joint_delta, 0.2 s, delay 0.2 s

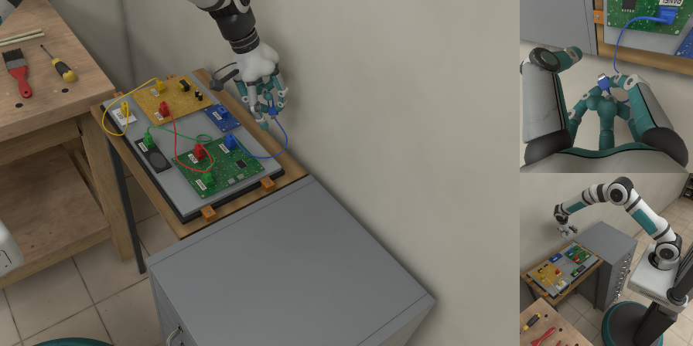R joints -5 49 79 -33 46 -3, 746 -42 172, 20 -38 -90, 87 49 -1, 55, tips 0 -66 147, 16 -2 147, -9 -15 107, 14 -18 84, -15 -3 147. Torso joints 811. Base. Camera 124 -575 853, 50 44 -74, 71 -70 6

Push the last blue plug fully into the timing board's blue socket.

R465535412660535618501t500500500i486501493m497498489r499501509l514501493 B500500500
